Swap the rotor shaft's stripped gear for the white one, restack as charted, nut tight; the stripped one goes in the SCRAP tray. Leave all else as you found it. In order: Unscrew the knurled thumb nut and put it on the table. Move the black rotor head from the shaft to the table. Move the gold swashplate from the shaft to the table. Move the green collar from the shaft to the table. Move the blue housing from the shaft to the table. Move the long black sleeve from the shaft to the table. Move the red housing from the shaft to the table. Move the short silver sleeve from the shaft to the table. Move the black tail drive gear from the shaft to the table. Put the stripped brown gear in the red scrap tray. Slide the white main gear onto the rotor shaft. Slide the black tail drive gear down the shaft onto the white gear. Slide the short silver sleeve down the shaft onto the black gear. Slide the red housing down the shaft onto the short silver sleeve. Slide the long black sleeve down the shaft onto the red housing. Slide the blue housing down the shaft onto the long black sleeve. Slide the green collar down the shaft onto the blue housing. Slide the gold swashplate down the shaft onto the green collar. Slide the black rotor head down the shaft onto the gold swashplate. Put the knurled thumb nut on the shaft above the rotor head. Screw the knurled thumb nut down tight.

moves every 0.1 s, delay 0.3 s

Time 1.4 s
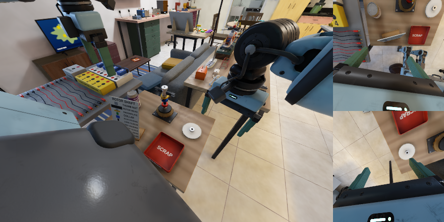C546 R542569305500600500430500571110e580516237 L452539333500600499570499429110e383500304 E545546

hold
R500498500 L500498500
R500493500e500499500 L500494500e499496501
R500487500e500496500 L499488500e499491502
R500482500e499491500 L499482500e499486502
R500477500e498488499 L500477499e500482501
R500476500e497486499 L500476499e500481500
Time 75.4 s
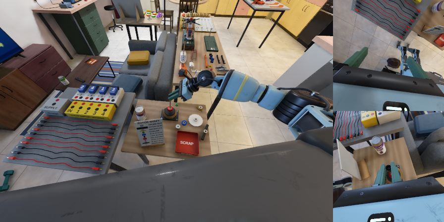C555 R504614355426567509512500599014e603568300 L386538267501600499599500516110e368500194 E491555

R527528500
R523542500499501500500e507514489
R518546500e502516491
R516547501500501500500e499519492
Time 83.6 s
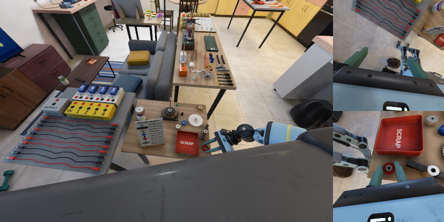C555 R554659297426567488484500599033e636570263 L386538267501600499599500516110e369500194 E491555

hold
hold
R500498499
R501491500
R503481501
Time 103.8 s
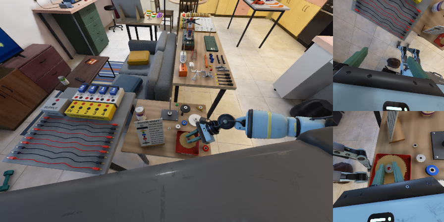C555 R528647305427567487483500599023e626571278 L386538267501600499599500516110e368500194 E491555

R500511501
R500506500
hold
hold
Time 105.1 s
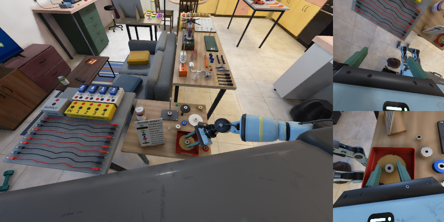C555 R528656305427567487483500599044e623576278 L386538267501600499599500516110e368500194 E491555

R513464515500503500500
R519472529500506500500
R523485541500509501500
R525492548500511501500
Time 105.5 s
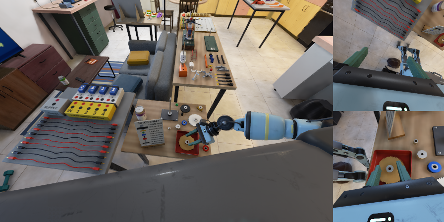C555 R530648306427567488484500599044e626571278 L386538267501600499599500516110e368500194 E491555

R526494550500511500500
R525495550500511500500
R524499548500511500500
R518513535500508500500
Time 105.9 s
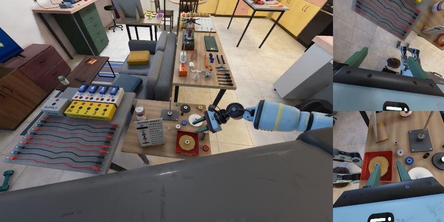C555 R539639322426567497496500600044e630566276 L386538267501600499599500516110e368500194 E491555

R511527521500505500500
R505529509
R502521503e492508504
R500511500
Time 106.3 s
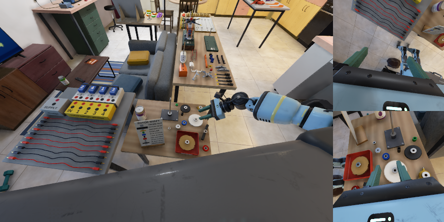C555 R549640342426567508511500599044e627568279 L386538267501600499599500516110e368500194 E491555

hold
hold
hold
hold
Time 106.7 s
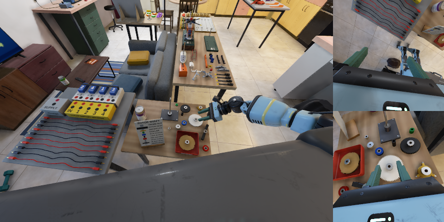C555 R551649344426567509513501599044e623572281 L386538267500600499599500516110e368500194 E491555

R497505500
R494510500
R492513500
R493513500
R494512499
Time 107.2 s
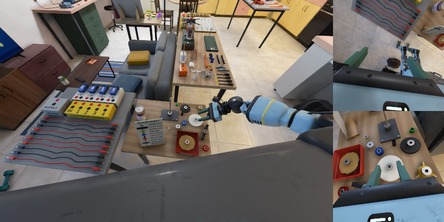C555 R550650344426567509513500599044e623573281 L386538267501600499599500516110e368500194 E491555

R497509500
R499504501
hold
R500500500
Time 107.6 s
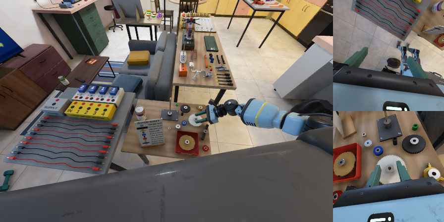C555 R547656344426567509513501599044e620577282 L386538267501600499599500516110e368500194 E491555

R500500500500500499466
hold
R500500500
hold
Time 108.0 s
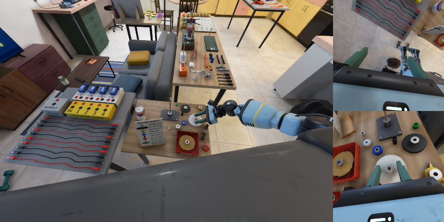C555 R546657344426567509513500599044e619578282 L386538267501600499599500516110e368500194 E491555

hold
hold
R500492500
R500482500
R499470501
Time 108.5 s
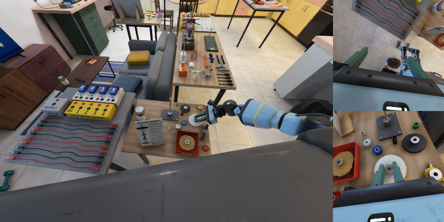C555 R546657344427567509513500599023e619577283 L386538267501600499599500516110e368500194 E491555

R496463500
R490457502
R483456504500500501500
R477458506
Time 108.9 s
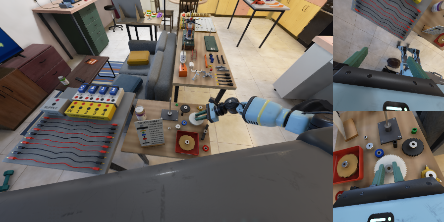C555 R546650344427567509513500599023e622573282 L386538267501600499599500516110e368500194 E491555

R473459507e496482513
R471459507e493481515
R470460507
R470462508
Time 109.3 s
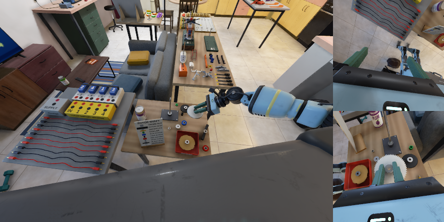C555 R540631346426567510513500599023e624564284 L386538267501600499599500516110e368500194 E491555

R468465509
R462474510
R456486510
R458496510
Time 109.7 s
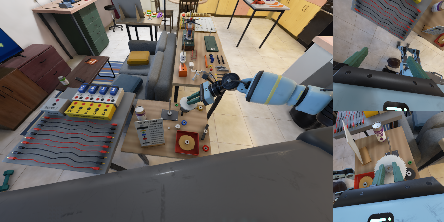C555 R527614349426567509513500599023e621557290 L386538267500600499599500516110e368500194 E491555

R465502510
R478508506
R490511503
R497508500
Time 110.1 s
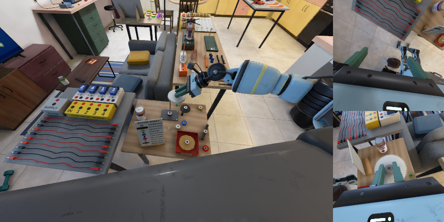C555 R510607353426567509512500599023e610556300 L386538267500600499599500516110e369500194 E491555

R500503500
hold
hold
R500503500
